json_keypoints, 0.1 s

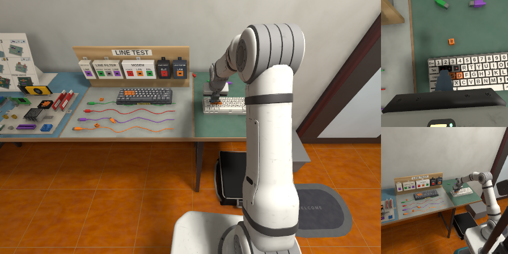R 696 104 51, 36 3 -93, 9 -100 0, 0. Base. Camera 1 157 635, 65 6 -76, 9 -100 0
{"arm": {"points": [653.4, 99.5, 163.4, 695.1, 113.5, 51.3, 697.0, 93.6, 51.3]}, "base": [0.0, 0.0, 0.000]}

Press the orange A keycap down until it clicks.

{"arm": {"points": [652.5, 99.5, 164.1, 694.3, 113.5, 52.0, 696.2, 93.5, 52.0]}}
